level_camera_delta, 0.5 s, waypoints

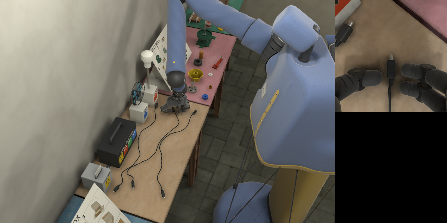R 40 1492 1413, -9 94 32, 96 0 28, 26, tips 0 -25 159, 15 23 160, -15 23 160. Base. Camera 1501, 0 73 69, 100 0 0

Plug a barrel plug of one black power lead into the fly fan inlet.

R500501500500500500487t500507500i500493501m500492500 B500500500
